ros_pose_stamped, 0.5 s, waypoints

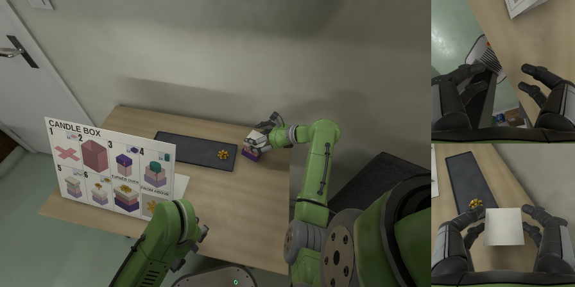R 552 -267 101, 57 51 -64, 67 -74 0, 64, tips 18 -40 147, 18 40 146, -18 41 146, -18 -41 146. L 241 40 45, 0 0 -100, 62 -78 0, 58, tips 18 37 137, 18 -37 137, -18 -36 137, -18 36 137. Base. Camera 103 -16 721, 58 -13 -80, -21 -98 0
right_pose: {position: {x: 0.5521, y: -0.2667, z: 0.1005}, orientation: {x: -0.846, y: -0.325, z: -0.395, w: 0.150}}
right_gripper: {position: 0.0644}
right_thumb: {thumb_x: 0.0185, thumb_y: -0.0402, thumb_z: 0.1466}
right_index: {index_x: 0.0184, index_y: 0.0402, index_z: 0.1464}
right_middle: {middle_x: -0.0184, middle_y: 0.0415, middle_z: 0.1464}
right_ring: {ring_x: -0.0184, ring_y: -0.0409, ring_z: 0.1463}
left_pose: {position: {x: 0.2408, y: 0.0399, z: 0.0445}, orientation: {x: -0.944, y: -0.331, z: 0.001, w: 0.002}}
left_gripper: {position: 0.0578}
left_thumb: {thumb_x: 0.0184, thumb_y: 0.0369, thumb_z: 0.1374}
left_index: {index_x: 0.0184, index_y: -0.0369, index_z: 0.1372}
left_middle: {middle_x: -0.0184, middle_y: -0.0365, middle_z: 0.1372}
left_ring: {ring_x: -0.0184, ring_y: 0.0363, ring_z: 0.1373}
base: {forward: 0.0000, left: 0.0000, turn_left: 0.000}

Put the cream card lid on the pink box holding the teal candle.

right_pose: {position: {x: 0.5521, y: -0.2667, z: 0.0905}, orientation: {x: -0.846, y: -0.326, z: -0.396, w: 0.147}}
right_gripper: {position: 0.0681}
right_thumb: {thumb_x: 0.0185, thumb_y: -0.0432, thumb_z: 0.1466}
right_index: {index_x: 0.0184, index_y: 0.0432, index_z: 0.1464}
right_middle: {middle_x: -0.0184, middle_y: 0.0323, middle_z: 0.1464}
right_ring: {ring_x: -0.0184, ring_y: -0.0321, ring_z: 0.1463}
left_pose: {position: {x: 0.2408, y: 0.0402, z: 0.0446}, orientation: {x: -0.945, y: -0.327, z: -0.002, w: 0.003}}
left_gripper: {position: 0.0575}
left_thumb: {thumb_x: 0.0184, thumb_y: 0.0370, thumb_z: 0.1373}
left_middle: {middle_x: -0.0184, middle_y: -0.0365, middle_z: 0.1373}
left_ring: {ring_x: -0.0184, ring_y: 0.0366, ring_z: 0.1374}
base: {forward: -0.0008, left: 0.0000, turn_left: 0.000}
